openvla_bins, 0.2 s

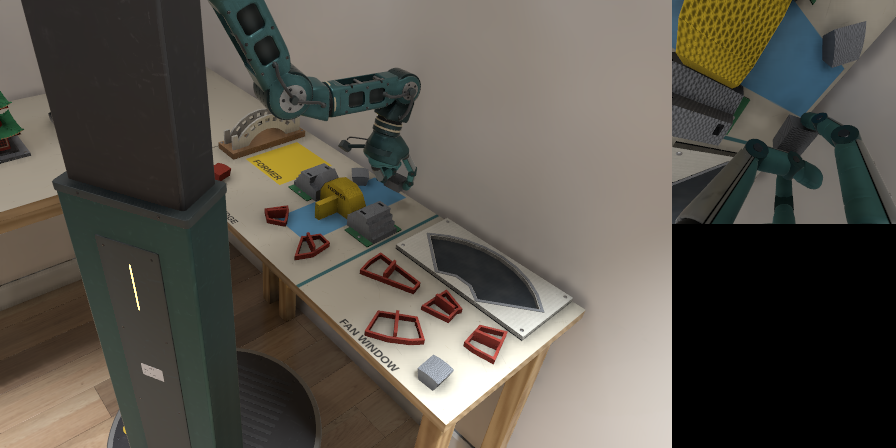R 129 -96 1294, 19 61 77, 66 -66 36, 46, tips 0 30 107, 28 16 157, -28 16 158. Base. Camera 759, 6 -80 -60

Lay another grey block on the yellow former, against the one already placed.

115 119 123 123 89 100 53 128 128 128 128 128 128 128 128 128 128 128 128
